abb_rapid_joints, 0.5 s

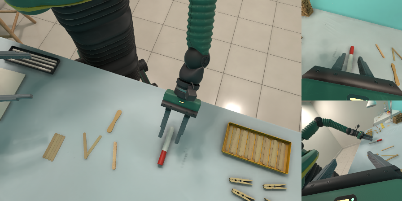R joints 60 53 4 106 48 89 35, 372 -302 198, 31 93 -22, 89 -36 -27, 110. L joints 10 70 23 79 83 19 46, 696 5 57, 50 -57 -64, -75 -66 0, 44. Torso joints 622. Camera 813 -120 747, -34 17 -92, 46 89 -1
T_ROB_R: MoveAbsJ [59.8,52.7,4.1,106.0,48.4,88.8,34.6], vmax, fine, tool0;
T_ROB_R: g_MoveTo 110.0;
T_ROB_L: MoveAbsJ [10.2,69.5,22.9,78.8,82.9,18.5,46.2], vmax, fine, tool0;
T_ROB_L: g_MoveTo 44.0;
Set_torso [622.0];

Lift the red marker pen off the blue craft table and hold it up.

T_ROB_L: MoveAbsJ [8.1,72.0,21.7,74.9,81.3,18.5,48.8], vmax, fine, tool0;
